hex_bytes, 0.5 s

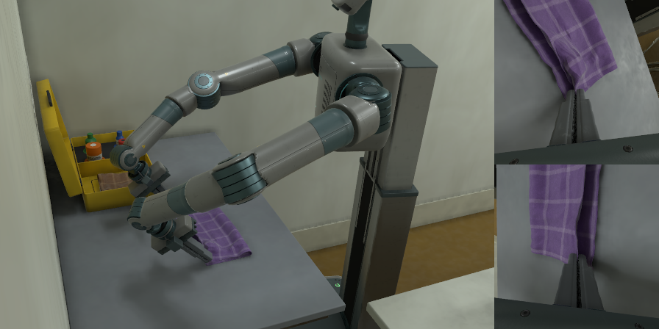R -198 1018 1496, 55 81 22, -75 59 -30, 2. L -79 1018 1239, 62 74 25, 77 -64 -2, 2. Base. Camera 1045, 2 49 87, 100 -4 0

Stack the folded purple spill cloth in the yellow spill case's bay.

7F68067F67D77FF801E028007F27F18287F9803DF1800800800
